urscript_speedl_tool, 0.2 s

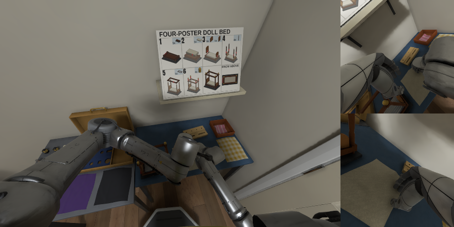R 169 768 359, -6 100 -1, -29 0 96, 29, tips 15 28 134, 26 74 135, 7 73 135, -11 44 71. L 79 551 285, 0 100 0, -13 0 -99, 32, tips 15 -26 134, 26 -75 135, 6 -75 135, -11 -43 72. Base. Head -4 45. Camera 784, 0 71 71, 100 0 0

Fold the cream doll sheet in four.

speedl(in_tool([-0.001, 0.003, 0.001, 0.00, 0.00, 0.00]), a=5) # right
rq_move(249) # right
set_thumb([0.007, 0.077, -0.022]) # right
set_index([-0.005, -0.042, -0.010]) # right
set_middle([0.000, -0.039, -0.012]) # right
set_ring([0.000, 0.000, -0.010]) # right
speedl(in_tool([0.000, 0.000, 0.000, 0.00, 0.00, 0.00]), a=5) # left
rq_move(175) # left
set_thumb([0.000, 0.000, 0.000]) # left
set_index([0.000, 0.000, 0.000]) # left
set_middle([0.000, 0.000, 0.000]) # left
set_ring([0.000, 0.000, 0.000]) # left
set_base([0.000, 0.000, 0.00])
set_head([0.00, 0.00])
